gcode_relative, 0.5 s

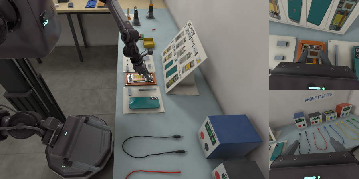R 322 -385 222, 88 -15 -46, -20 -98 -7, 110. L 535 139 33, 50 0 -87, 0 -100 0, 42. Base. Camera 412 -585 681, 4 69 -73, 100 -5 0

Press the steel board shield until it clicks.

T2 G91 G1 X0.1 Y0.3 Z-2.6 A0.0 B0.0 C0.0 S18.5
